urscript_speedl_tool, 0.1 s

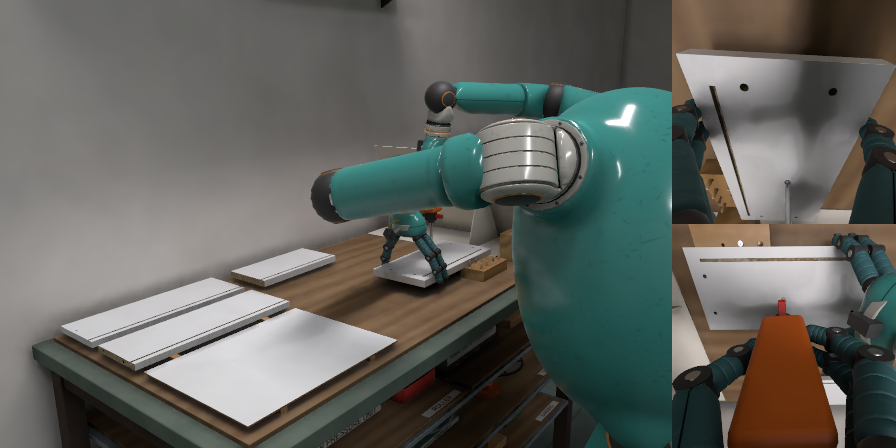R 214 287 1404, -8 99 7, -63 1 -78, 35, tips 0 -27 145, 12 26 146, -12 26 146. L 163 433 1327, 13 98 14, -75 0 66, 126, tips 0 77 144, 12 -78 144, -12 -77 145. Base. Camera 480, -1 24 97, 100 3 0

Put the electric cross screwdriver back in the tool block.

speedl(in_tool([-0.003, 0.000, -0.039, 0.00, 0.00, 0.00]), a=5) # right
rq_move(214) # right
set_thumb([0.000, 0.000, 0.000]) # right
set_index([0.000, 0.000, 0.000]) # right
set_middle([0.000, 0.000, 0.000]) # right
speedl(in_tool([0.000, 0.000, 0.000, 0.00, 0.00, 0.00]), a=5) # left
rq_move(7) # left
set_thumb([0.000, 0.000, 0.000]) # left
set_index([0.000, 0.000, 0.000]) # left
set_middle([0.000, 0.000, 0.000]) # left
set_base([0.000, 0.000, 0.00])
